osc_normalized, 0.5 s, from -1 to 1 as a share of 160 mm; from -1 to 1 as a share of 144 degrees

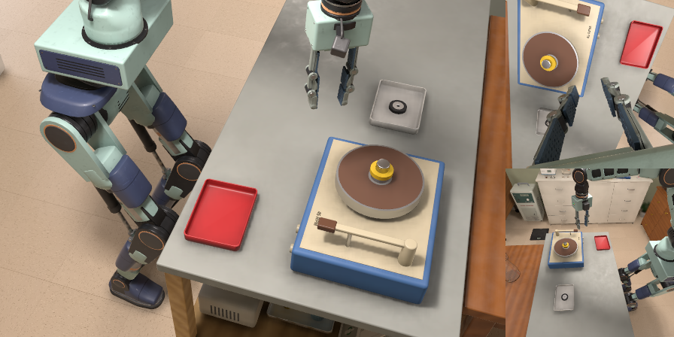R 557 -175 1090, 0 0 -100, -88 -47 0, 44. Base. Camera 667 -1010 1822, -19 64 -75, 95 30 1

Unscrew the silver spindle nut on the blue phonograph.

[0.348, 0.045, -0.245, 0.000, 0.000, -0.136, 0.37, 0.000, 0.000, 0.000]
